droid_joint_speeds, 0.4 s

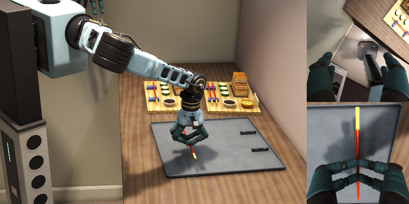R joints 68 120 -96 119 87 -62 -149, 237 -521 44, 0 0 -100, -85 53 0, 0, tips 19 -6 109, 19 7 109, -19 7 109, -19 -6 109. L joints 148 59 -117 121 -54 97 -33, 349 218 336, 0 0 -100, 0 -100 0, 112, tips 19 66 131, 19 -66 131, -19 -66 131, -19 66 131. Torso joints 730. Base. Camera -676 -1403 789, 59 69 -43, 76 -65 2

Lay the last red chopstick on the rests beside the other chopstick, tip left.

[0.08, -0.22, 0.07, 0.42, -0.28, -0.15, 0.75, 1.00, 0.000, 0.000, 0.000, 0.000, 0.000, 0.000, 0.000, 0.000, 0.000, 0.000, 0.000, 0.000, -0.01, 0.00, -0.01, 0.01, -0.01, -0.01, 0.00, 0.00, 0.000, 0.000, 0.000, 0.000, 0.000, 0.000, 0.000, 0.000, 0.000, 0.000, 0.000, 0.000, 0.006, 0.000, 0.000, 0.000]
